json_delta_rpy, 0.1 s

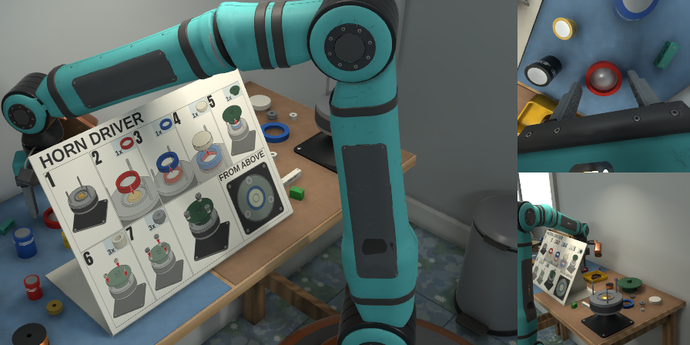R 523 400 26, 0 0 -100, 49 87 0, 73. Base. Camera -501 712 818, 65 -50 -58, -61 -79 0

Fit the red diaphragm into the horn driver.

{"arm": {"position": {"x": 0.3, "y": -0.1, "z": -0.5}}}
